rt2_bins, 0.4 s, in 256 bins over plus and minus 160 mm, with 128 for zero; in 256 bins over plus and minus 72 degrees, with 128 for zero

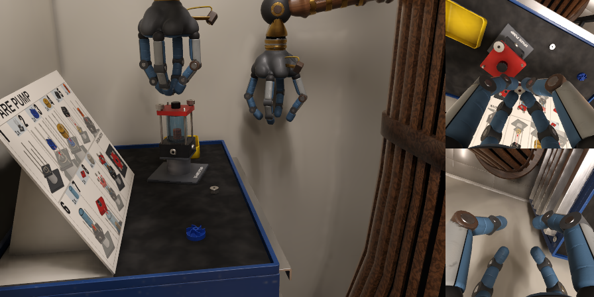R 203 -333 103, 0 0 -100, 89 -45 0, 66, tips 0 -43 179, 42 0 179, 0 42 179, -42 0 179. L 489 -137 227, 1 0 -100, -94 35 -1, 14, tips 0 17 178, 17 0 179, 0 -17 178, -17 0 179. Base. Camera 490 804 382, -11 -94 -31, -99 13 -2

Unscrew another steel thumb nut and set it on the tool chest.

0 128 129 128 128 128 128 169 128 128 128 128 128 128 128 128 128 128 128 128 122 180 121 129 128 47 255 128 128 128 128 128 128 128 128 128 128 128 128 128 128 128
